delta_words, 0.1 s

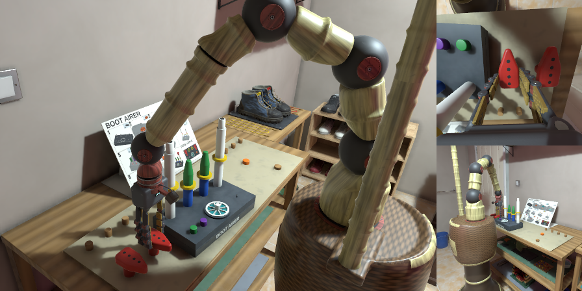R -148 664 723, 1 100 0, -55 1 -84, 49. Camera 741, 3 45 89, 100 -6 0

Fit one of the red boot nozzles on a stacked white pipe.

R up 2 close 13
